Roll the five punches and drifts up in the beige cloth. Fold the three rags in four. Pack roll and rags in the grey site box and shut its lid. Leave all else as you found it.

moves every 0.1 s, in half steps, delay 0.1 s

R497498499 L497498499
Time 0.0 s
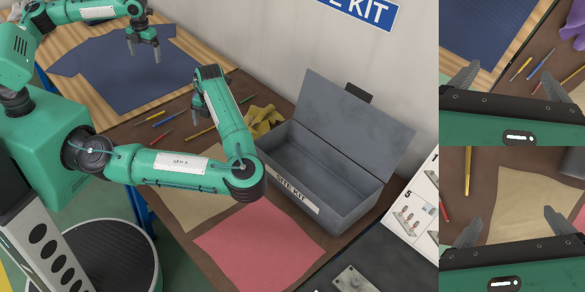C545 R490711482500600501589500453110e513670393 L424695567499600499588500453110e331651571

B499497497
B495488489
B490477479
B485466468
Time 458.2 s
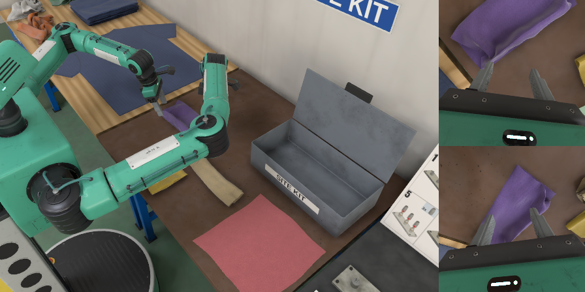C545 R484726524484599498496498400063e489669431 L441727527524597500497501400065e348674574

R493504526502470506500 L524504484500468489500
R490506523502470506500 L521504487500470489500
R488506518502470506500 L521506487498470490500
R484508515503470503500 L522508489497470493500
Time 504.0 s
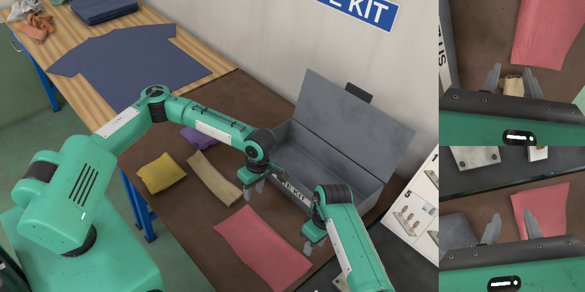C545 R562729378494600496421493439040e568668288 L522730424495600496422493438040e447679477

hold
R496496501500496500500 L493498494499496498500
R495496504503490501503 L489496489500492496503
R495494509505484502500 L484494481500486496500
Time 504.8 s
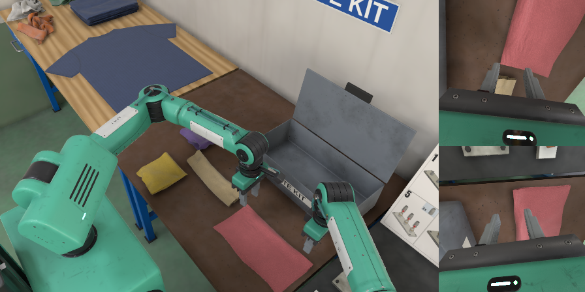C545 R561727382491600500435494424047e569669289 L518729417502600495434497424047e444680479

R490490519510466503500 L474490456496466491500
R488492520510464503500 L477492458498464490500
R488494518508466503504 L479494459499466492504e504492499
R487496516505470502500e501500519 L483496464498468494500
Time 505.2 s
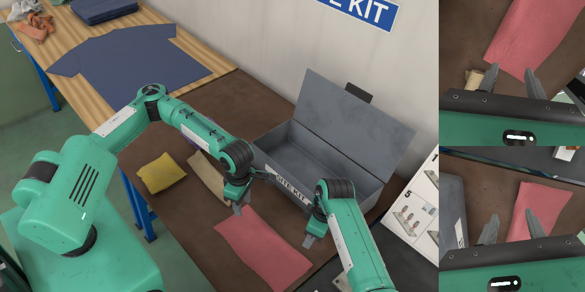C545 R560726385488599504454498411047e569670290 L513727409510599494454500411047e444679479

R486498514504470500500 L486498465500468494500
R482498516503470501500 L489500466500470494500
R479502517501468504503 L492502464500470494503
R479504517500468506500 L494504464500468494500
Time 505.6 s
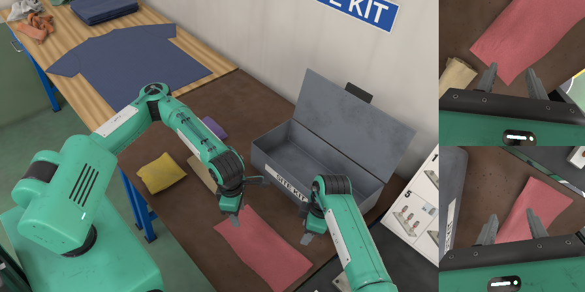C545 R557726389486599504477500403051e569670294 L510727401516599497476501403051e447677477

R476506516498468507500 L494506462500468494500
R474506515498468507500 L496506463499468492500
R474506515499468509500 L498508467499468492500
R475508514499470509500 L500508472499470492500
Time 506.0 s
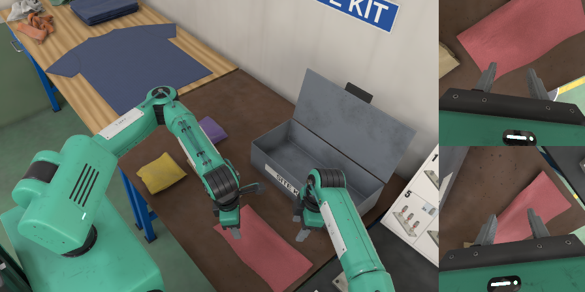C545 R552727393481598499502499400054e569672300 L510728392521598502501502400054e453678473

R475508514501470508500 L505508474499470492503
R477508511502470506500 L509508479498470494500
R475510508502470506500e498506527 L510510483498470494500
R472512507500470504500 L511512485499470496500
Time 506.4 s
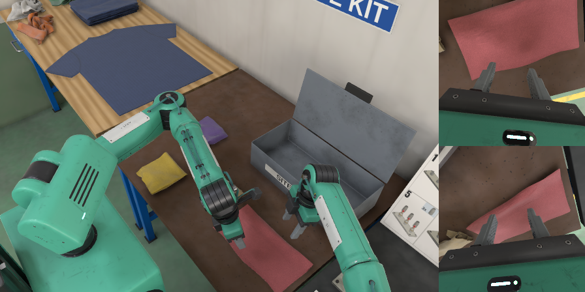C545 R547729396475597494526501403054e569675306 L511730387525597507525500403057e459679468

R472514507499470503500 L514516486499468496500
R472516507499470503500 L515516488501468497500
R474516504499470503500 L515516488503470497500
R475514503499472503500 L513514490503474497500e520502479
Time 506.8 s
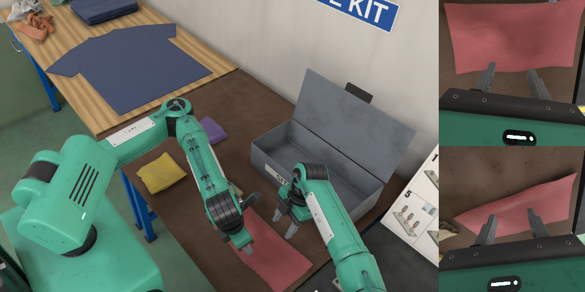C545 R542733397475596488548501412054e569677312 L514734384525596513548499412057e465681462

R479514502496478501500 L510514492501478497500
R484510502496484501500 L507510495502484499500
R488506503498488501500 L503506497502490499500
hold
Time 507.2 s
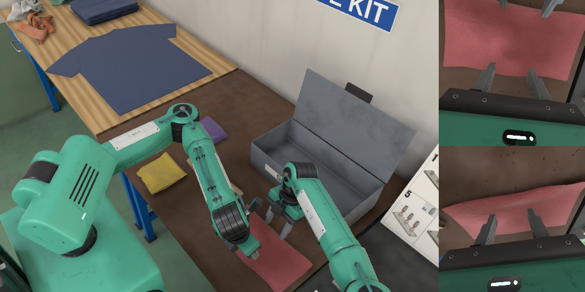C545 R537736398476595481563500423054e568679317 L517738382523595519563501422057e469682457

hold
hold
R497506499 L499506503
R497516499 L500516504
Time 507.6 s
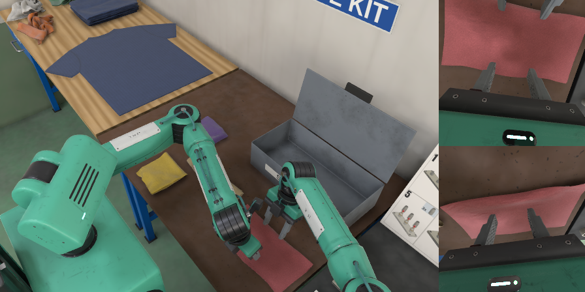C545 R537737398476595481564500423054e568679317 L518738382523595520564500423057e469682457

R497526499499502498500 L500526504
R498530501499504498500 L500532504
R497528499 L500528506
R497520499 L500520504500502500500
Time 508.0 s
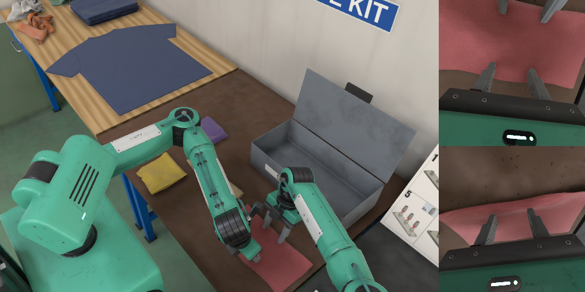C545 R537743398477595480563500422054e568682317 L518744383523595520564500423057e469686457

L498510501
hold
R498498501
hold
L498498501
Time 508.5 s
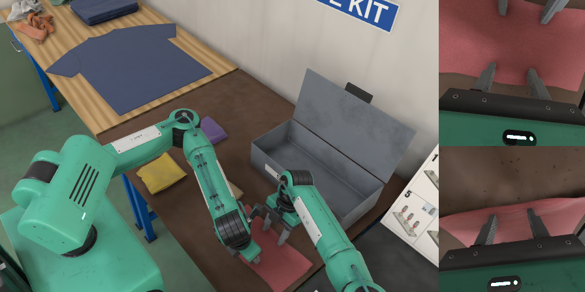C545 R537745398477595481563500422054e568683317 L518746383523595520563501422057e468687457

R497502499 L498500501
R497504499 L498502501
R497504499 L498504501
R498504501 L498504501500500500497
R498506501 L498506501
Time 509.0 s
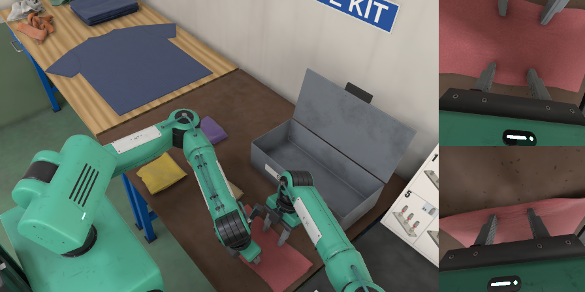C545 R537746398477595481563500422054e568683317 L518747383524595520563500422057e468688457

hold
R497506499500500500503
R497506499500500500503 L498504501
hold
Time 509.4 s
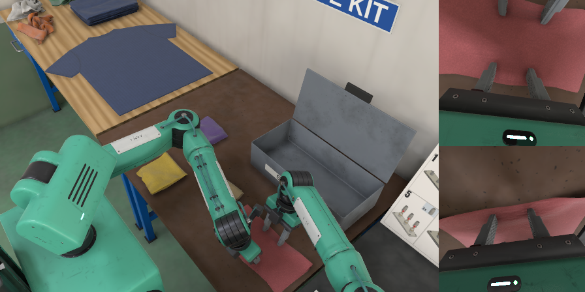C545 R537746398476595481563500422056e568684317 L518747383524595520563500422054e468688457

R498504501498500501493 L498504501500500500496
hold
hold
hold
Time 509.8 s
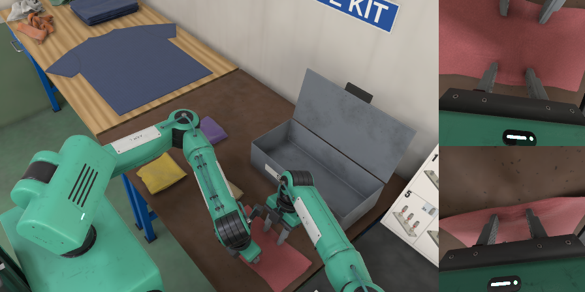C545 R537746398476595481563500422049e567684318 L518747383524595520563500422050e468688457

R497506499499500498496 L498504501500500500494
hold
R499504498500500500494 L497504499500500500496
hold
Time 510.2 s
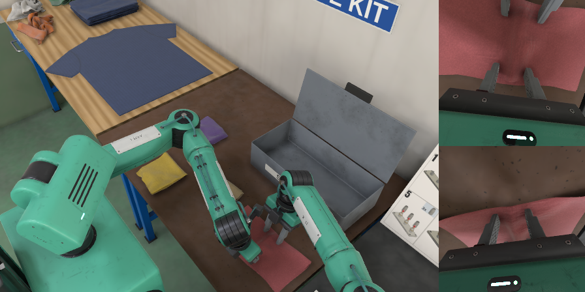C545 R537746398476595481563500422040e567684318 L518747383524595520563500422041e468688457

R497504499500502500495 L498504501500500500494
R497506499
R497506499499500498495 L496504501500500500495
R497504499
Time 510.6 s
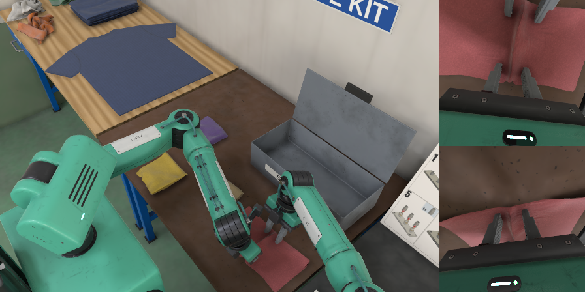C545 R537746398476595481562500422032e568684317 L518747383524595520563500422031e468688457

R497504499500500500494 L497504499501500502495
hold
R499506496500500500495 L497504499500500500495
hold
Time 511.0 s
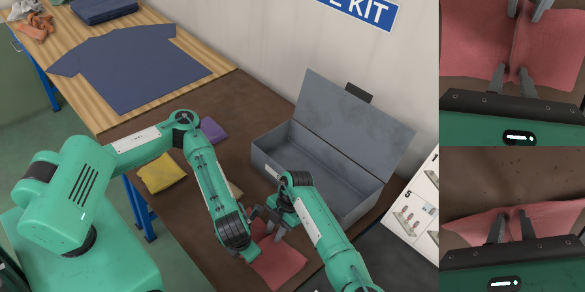C545 R537746398476595481562500422022e568684317 L518747383524595520563501422022e469688457

R497504499498500501494 L496506501498500501495
hold
R496506501500500500495 L498504501500500500494
hold
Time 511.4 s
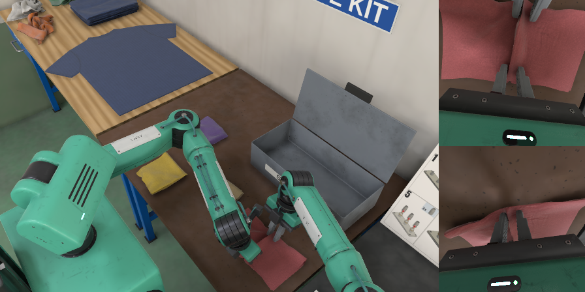C545 R537746398476595481562500422012e568684317 L518747383524595520563500422013e468688457

R497506499500500500494 L498504501501500502494
R497504499500500500494 L498506501501500502494
L496506501
R497506499
hold
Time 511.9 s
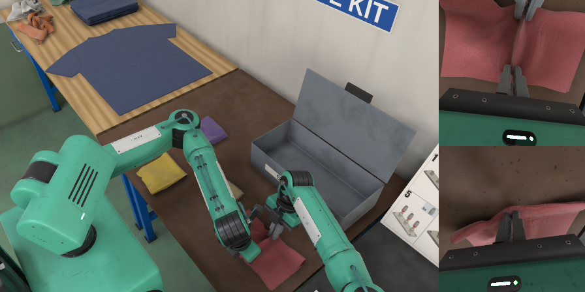C545 R537746398476595481562500422004e568684317 L518747383524595520563501422006e469688457

L498504501500500500490
R497504499
hold
hold
R497506499
hold
hold
hold
R497504499
hold
hold
R497506499
hold
hold
hold
R497504499
hold
hold
R497506499
hold
hold
hold
R497504499
hold
hold
R497506499
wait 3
R497504499
hold
hold
R497506499
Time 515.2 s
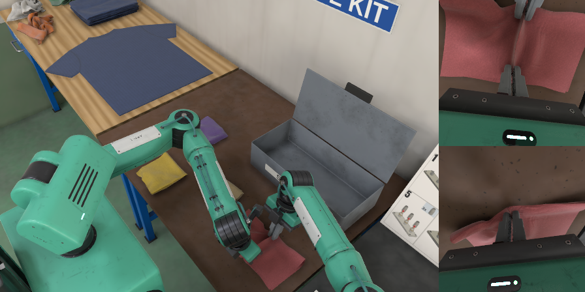C545 R537746398476595481562500422004e568684318 L518747383524595520563500422004e468688457

hold
hold
hold
R497504499
hold
R497506499
hold
hold
R497504499
hold
R497506499
hold
hold
R497504499
hold
hold
R497506499
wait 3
R497496499 L496496501
R497486499 L497484503
R497468499500498500500 L497468503
R496452501 L496454501
R496444501500500500495 L496446500
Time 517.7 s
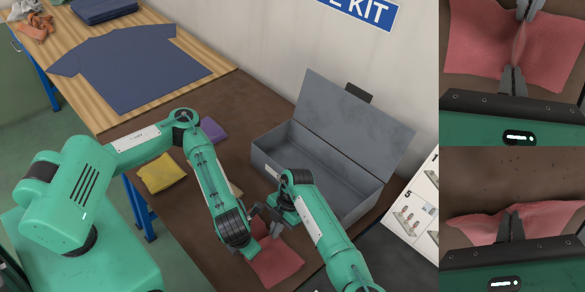C545 R537741398476595481563500422003e568681317 L518742383524595520563501422003e468685458

R496442501 L496442501
R494442502 L494442502
R493444505 L493446505
R490446506 L490446508e492466507
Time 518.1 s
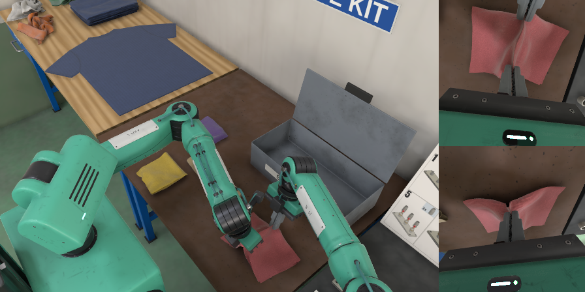C545 R536730398476595481563500422002e568677317 L518731384524595520563501422003e468680458

R485442510 L485442512500502500500
R480442514e491468521 L478442515e481458518
R475446518500502500500 L472446517500502500500e472438522
R471458520 L471458520e470448523
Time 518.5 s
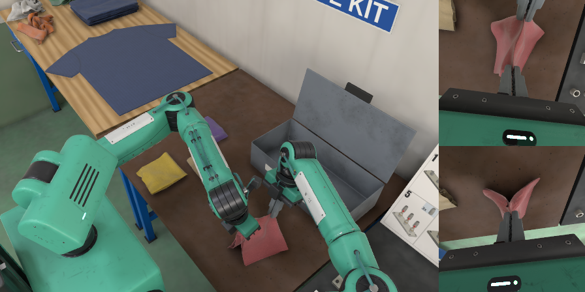C545 R534718400476595481563500422002e566670320 L515719386524595520562500422003e465671461

R471472520 L470472523e471476524
R469486525 L469486525
R463496527 L464496529
R460500531 L460500531
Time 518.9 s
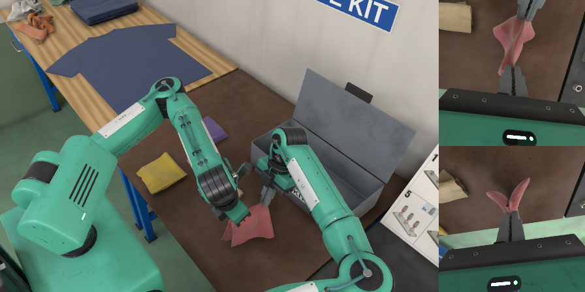C545 R528711405476595481562500422002e564667326 L509712391524595519562500421003e459664466

R457500532 L457502532
R457500532 L459502531
R462500530500502500500 L462500528
R472500522 L471500520
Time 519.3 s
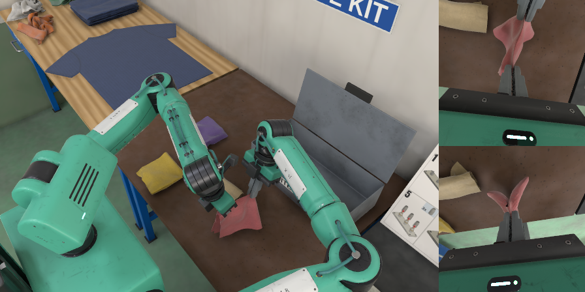C545 R518712413476595481562500422002e560667337 L499713400524595519562500421003e449665475

R482500514 L482500514
L490500506
R497498499
hold
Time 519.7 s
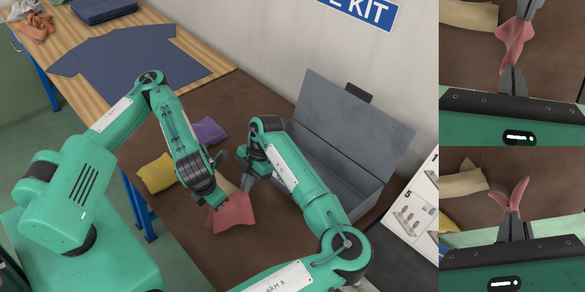C545 R515712416476595481562500421002e559667339 L496713403524595519562500421003e446665477

hold
L499498498
hold
R499500498 L499498498
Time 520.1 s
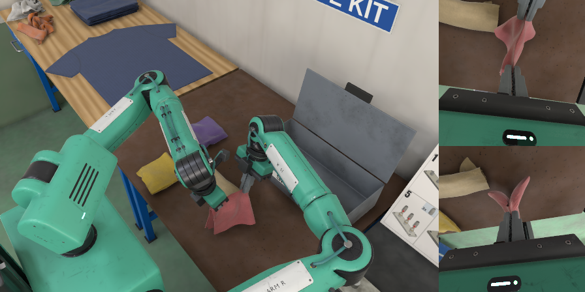C545 R514712416476595481562500421002e559667339 L496713402524595519562501421003e446665477

L501498497
hold
hold
hold
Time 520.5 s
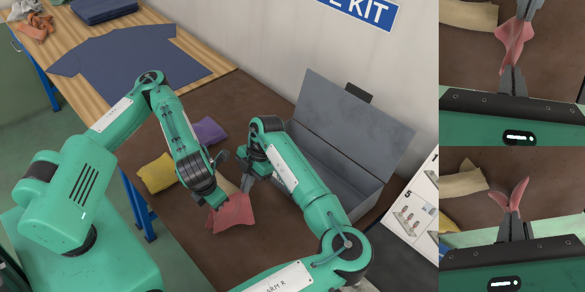C545 R515712416476595481562500421002e559667339 L496713402524595519562501421003e446665476

hold
hold
hold
hold
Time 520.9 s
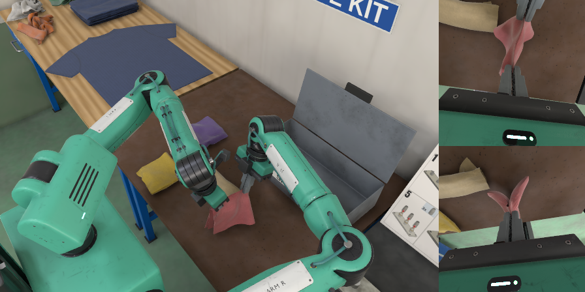C545 R515712416476595481562500421002e559667339 L496713402524595519562501421003e446665476

hold
hold
hold
hold
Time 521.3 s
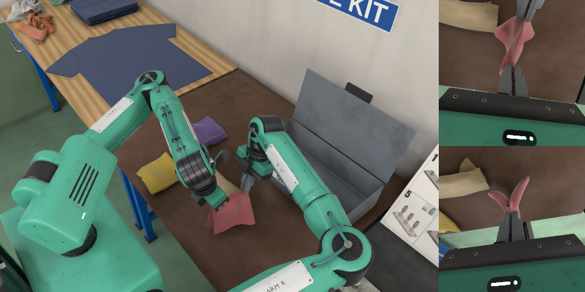C545 R515712416476595481562500421002e559667339 L496713402524595519562501421003e446665476

hold
R489496500498500501500 L487496501499500503500
R478494504497500503500 L475496503495500504500
R463492510494500507500e487500527 L462494508493500505500
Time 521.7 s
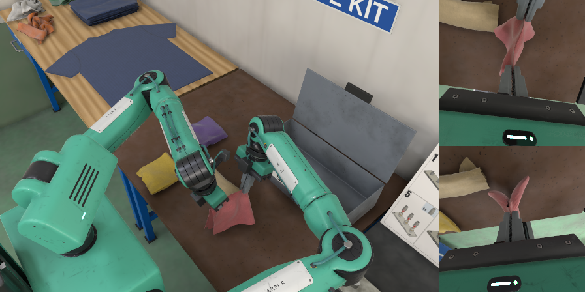C545 R514712416475595480562500421002e559667340 L496713402523595519562501421003e446665477

R452492515493500509500e482500535 L451492513493500509500
R445492519493500509500 L444492516491502510500
R444492522493500509500 L441494519491500510500
R446494526493500509500 L445496524493500509500
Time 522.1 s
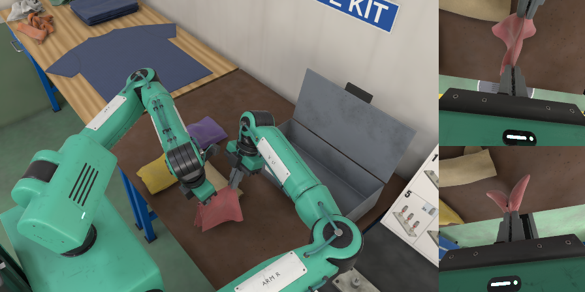C545 R504710420469592476562500421002e556667347 L486711405518598513561500421003e438666482

R449498529495500509500 L448500527495500509500
R449504535496500506500 L447506534497500508500
R451510539496500506500 L447512536496500506500
R462514530 L459516527
